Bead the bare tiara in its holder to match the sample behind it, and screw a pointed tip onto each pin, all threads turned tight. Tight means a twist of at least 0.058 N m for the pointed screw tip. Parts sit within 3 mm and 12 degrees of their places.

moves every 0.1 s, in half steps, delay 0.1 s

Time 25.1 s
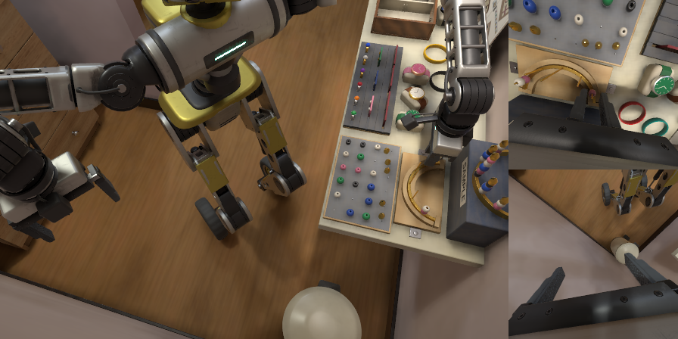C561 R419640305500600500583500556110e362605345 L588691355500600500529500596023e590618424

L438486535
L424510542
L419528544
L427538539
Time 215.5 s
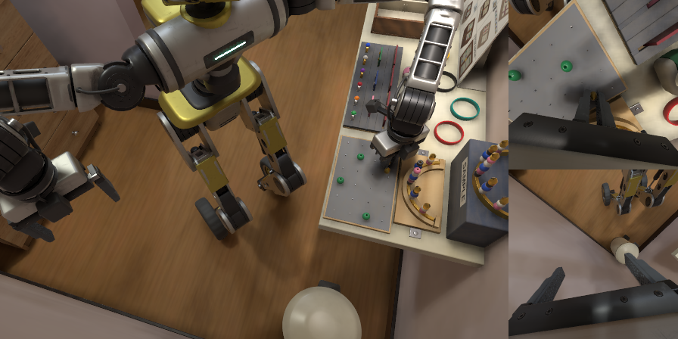C561 R419640306500600500583500556110e362605345 L568702358500600500590500543012e591627423

L500464500500432500500e499480508
L503462499499406502500e498482506
L505464498500394500500
L506466496502392501500
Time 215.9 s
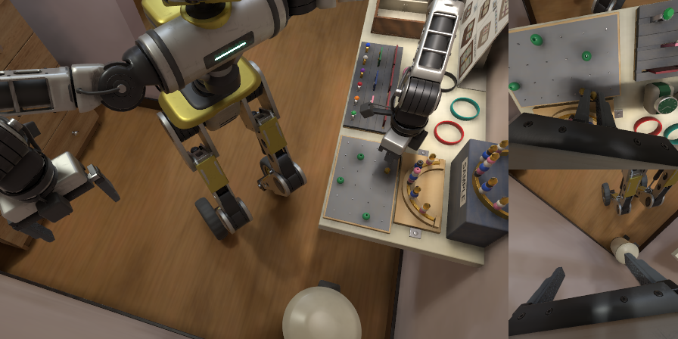C561 R419640306500600500583500556110e362606345 L569694358500600500554500584012e591623424

L507470494500392500500
L509472493500392500500e497484501
L511474494500390500500e496482498
L514476493500390500500e496484498
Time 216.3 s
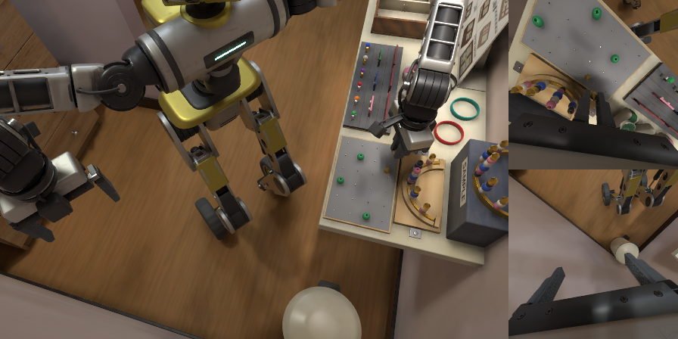C561 R419640306500600500583500556110e362606345 L570688356500600500478500597012e591620424

L517478490500392500500e497488497
L518480488500392500500e497488497
L521482487500392500500e496486494
L524484484500390500500
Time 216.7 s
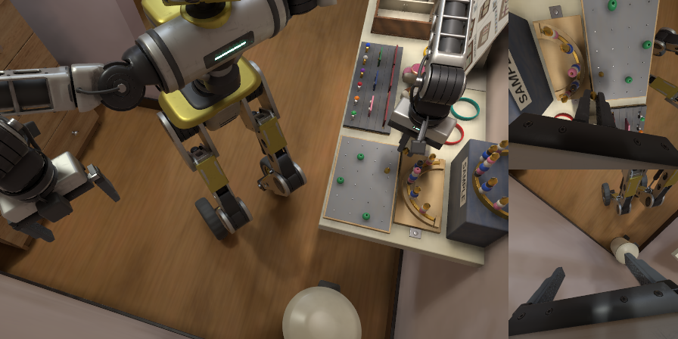C561 R419640306500600500583500556110e362605345 L574684354500600500414500552012e590617424

L529488482500392500500
L532492481500398500500
L527498483501428498500
L518502488501462498500
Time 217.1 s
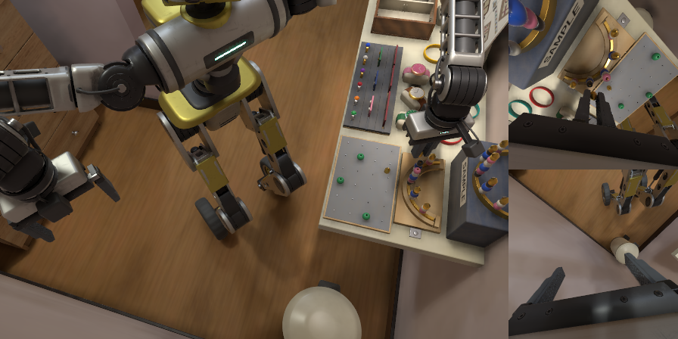C561 R419640306500600500583500556110e362606345 L580681350499600500402499479012e589615422

L509502495
hold
L500500500500500500500
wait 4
L500508500
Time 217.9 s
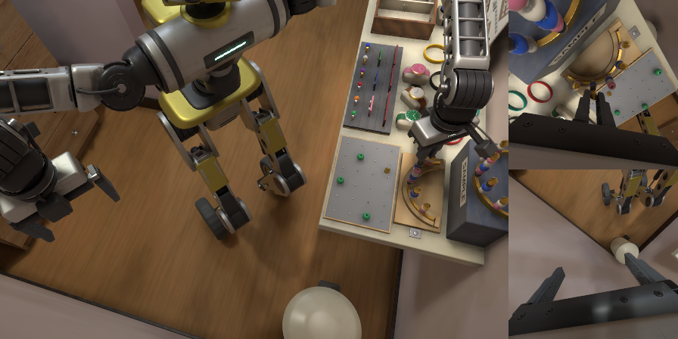C561 R419640306500600500583500556110e362606345 L582681349500600500405500469012e589615420

L499518502
L499524502
L502524501
L500520500
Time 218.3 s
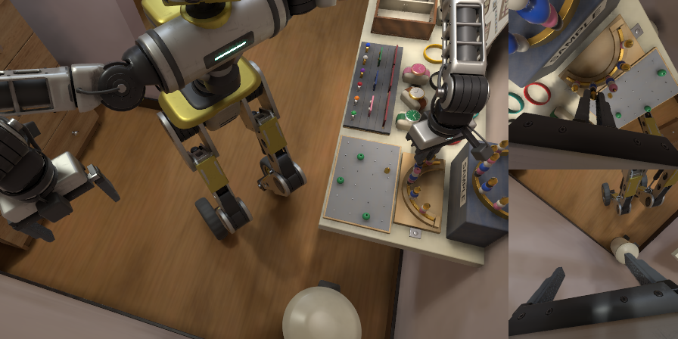C561 R419640306500600500583500556110e362606345 L582685350500600500405500469012e589617420

L500512500500506500500
L500504500500546500500e500500500
L500502500500588500500
L500502500500610500500
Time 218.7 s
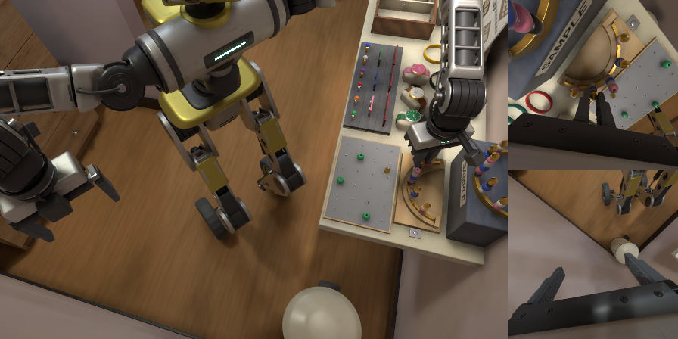C561 R419640306500600500583500556110e362606345 L582687350500600500400500501012e589618420

L500502500499614502500e502508501
L500502500499614502500
L500502500500614500500
L500502500500614500500e501504503
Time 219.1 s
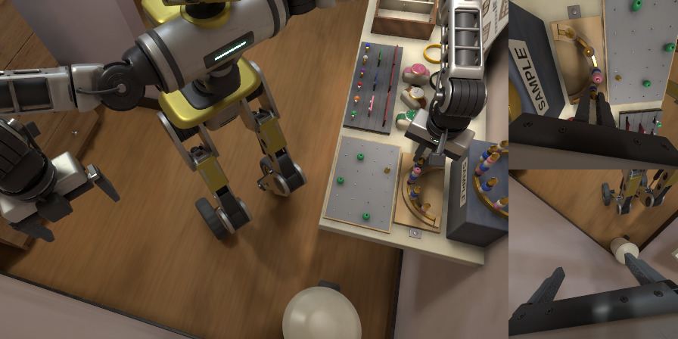C561 R419640306500600500583500556110e362606345 L582687350500600500426500568012e590619420

L500502500500614500500
L500502500500614500500
L500502500500614500500
L499502502500614500500e501504503
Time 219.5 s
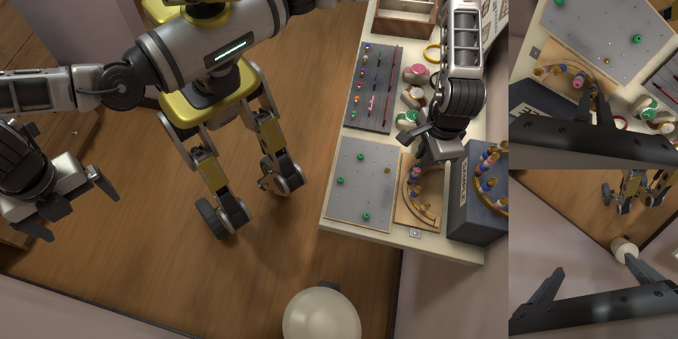C561 R419640306500600500583500556110e362606345 L582687349500600500501500600012e590621420

L499502502500614500500
L499502502502614501500
L500502500502614501500
L500502500502614501500e500500500
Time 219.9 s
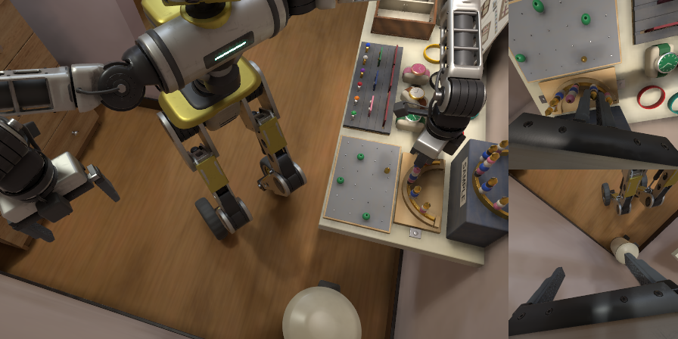C561 R419640305500600500583500556110e362606345 L582687349500600500575500566012e590622421

L500502500500606500500
L500502500500566500500
L499502502500526500500
hold
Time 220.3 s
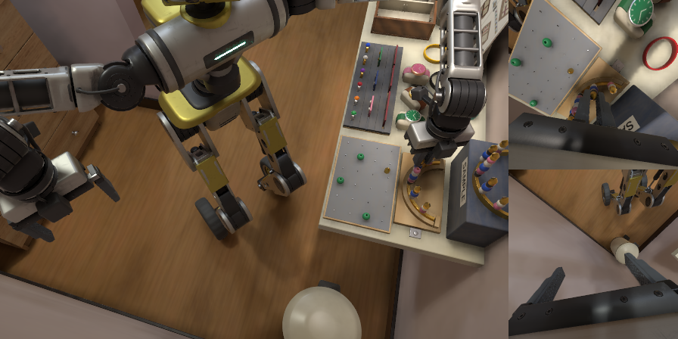C561 R419640306500600500583500556110e362606345 L582687349500600500599500512012e590622420

hold
L502502501502498501510
L502502501502498501507
hold
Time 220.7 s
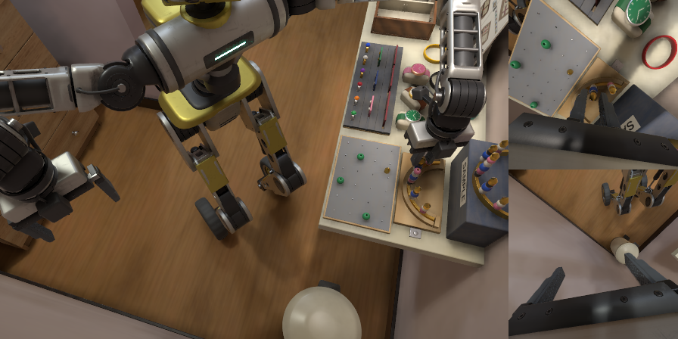C561 R419640306500600500583500556110e362606345 L582688350500600500599500511021e590622420

hold
L499500497500492500500
L499500497500454500500
L500500500500412500500
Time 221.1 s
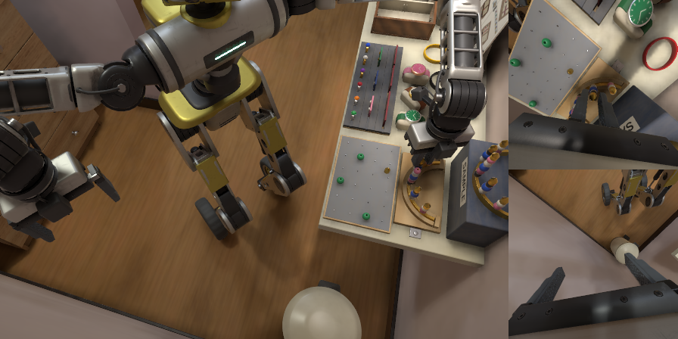C561 R419640306500600500583500556110e362606345 L582688349500600501599500517019e590623420

L500498500498390499500
L500500500498386499500e498490499
L500500500500386500500
L500500500500386500500
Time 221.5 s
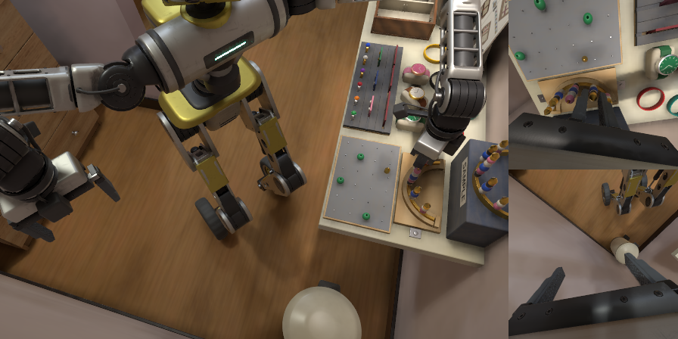C561 R419640306500600500583500556110e362606345 L582688349500600500557500582019e590622420

L500500500500386500500
L500500500500386500500e498490499
L500498500500386500500
L500498500500386500500
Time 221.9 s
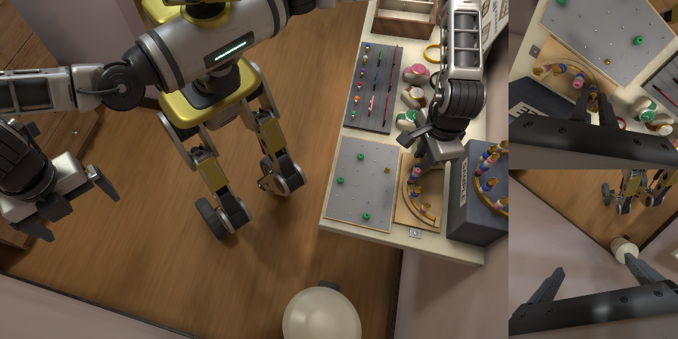C561 R419640306500600500583500556110e362606345 L582687349500600500467500595019e590620420

L500500500500386500500
L500500500500386500500e498492499
L500500500500386500500
L500500500500386500500
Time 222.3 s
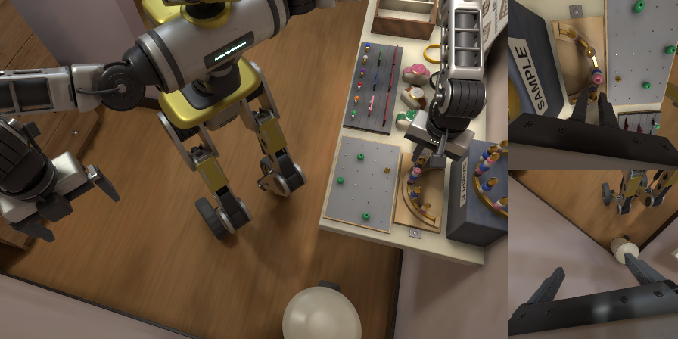C561 R419640306500600500583500556110e362606345 L582687349500600500413500548019e590619420

L500500500500386500500e498490499
L500500500500394500490
L500500500500432500500
L500500500500474500500
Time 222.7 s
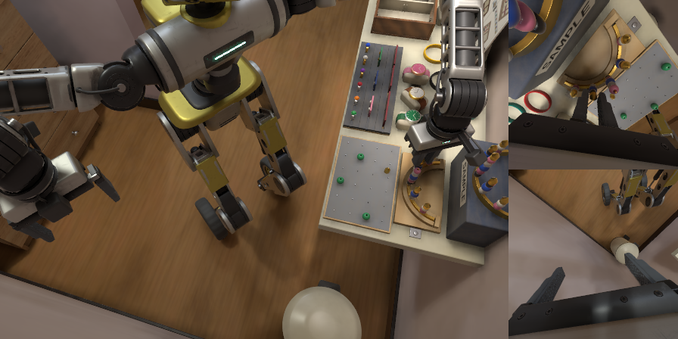C561 R419640306500600500583500556110e362605345 L582687349500600500404500473012e589617419

L500500500500496500496
L500500500500508500500
L500500500500548500496
L500500500500590500500
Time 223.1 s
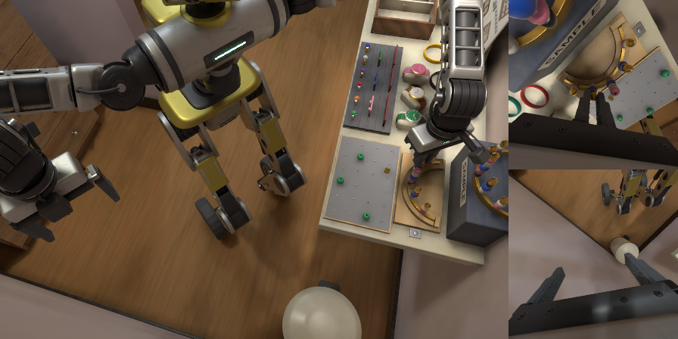C561 R419640306500600500583500556110e362605345 L582687349500600500403500474012e589617419

L500500500500610500500e501504503
L500500500500614500500
L500500500500614500500
L500500500500614500500
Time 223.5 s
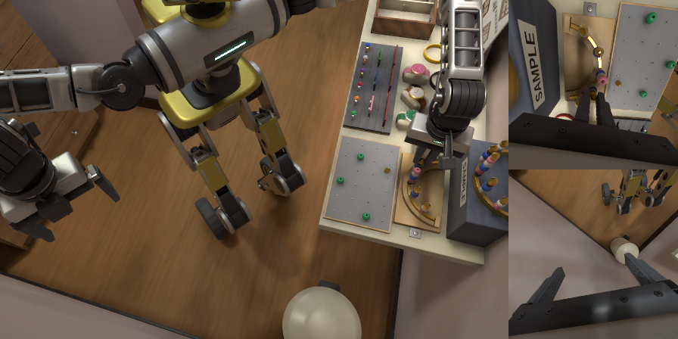C561 R419640306500600500583500556110e362606345 L582687349500600500414500551012e590619420

L500500500500614500500e501504503
L500500500499614502500
L500500500499614502500
L500500500500614500500e501504503
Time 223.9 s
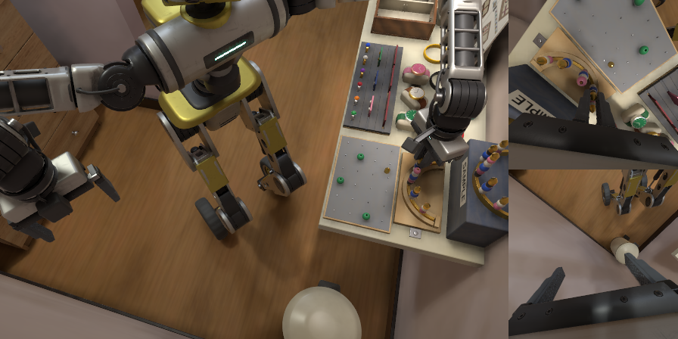C561 R419640305500600500583500556110e362606345 L582687349500600500480500598012e590620420

L500500500498614499500
L500500500500614500500
L500500500500614500500
L500500500500614500500e500500500
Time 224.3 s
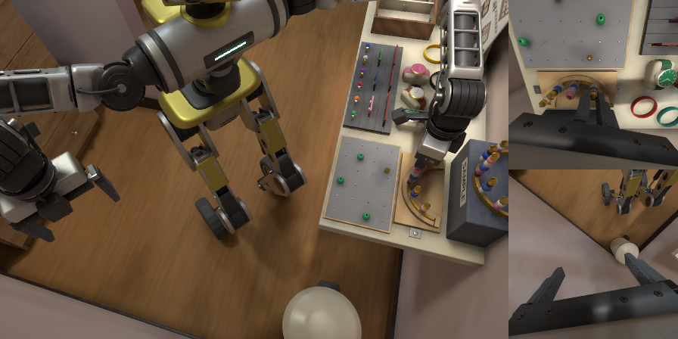C561 R419640306500600500583500556110e362606345 L582688349500600500559500581012e590622420

L500500500500614500500
L500500500500606500500
L500500500500568500500
hold
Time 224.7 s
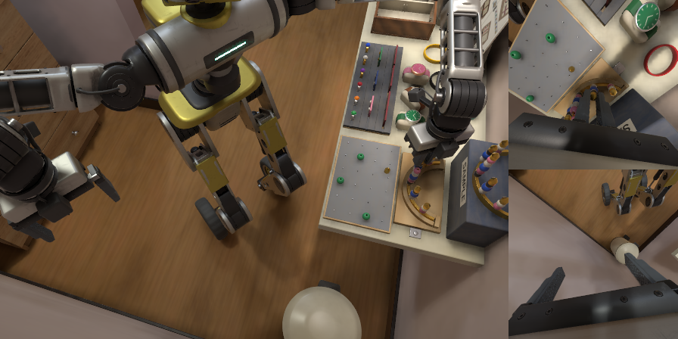C561 R419640306500600500583500556110e362606345 L582688349500600500599500516012e590623420

hold
hold
L500500500500500500510
L500500500500500500507
hold
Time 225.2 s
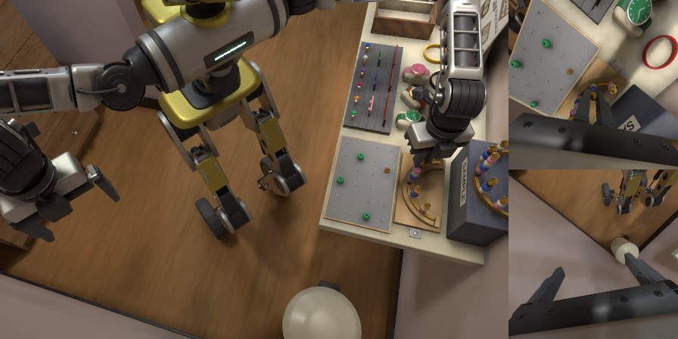C561 R419640306500600500583500556110e362606345 L582688349500600500599500511014e590623420

hold
L500500500500476500500
L500500500500430500500
L500500500500398500500e498490499
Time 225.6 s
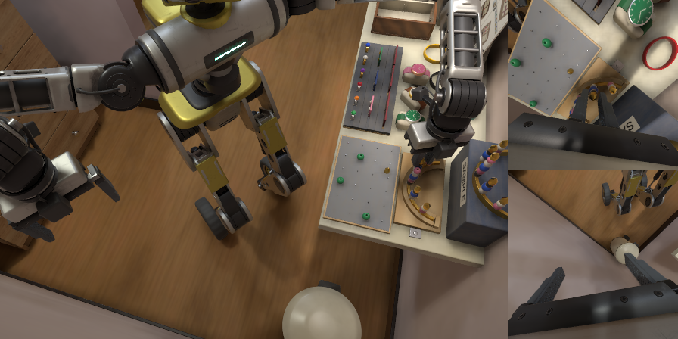C561 R419640306500600500583500556110e362606345 L582688349500600500598500518019e590623420

L500500500500388500500
L500500500500386500500
L500500500500386500500
L500500500500386500500e498492499
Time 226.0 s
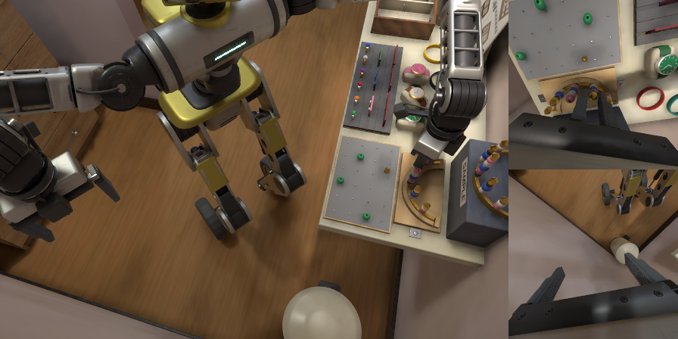C561 R419640306500600500583500556110e362606345 L582687349500600500557500582019e590622420

L500500500500386500500
L500500500500386500500
L500500500500386500500
L500500500500386500500e498490499
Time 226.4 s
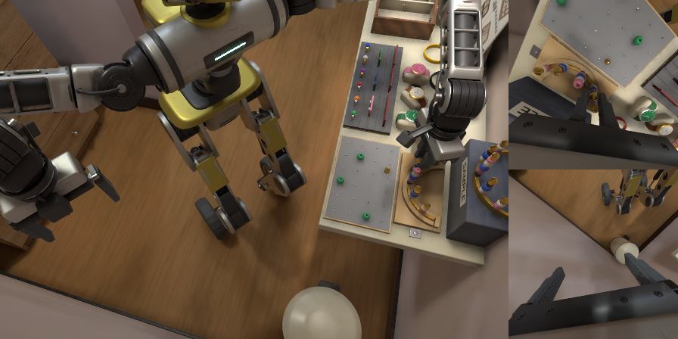C561 R419640306500600500583500556110e362606345 L582688349500600500478500597019e590621420

L500500500500386500500
L500500500500386500500
L500500500500386500500
L500500500500386500500e497488497
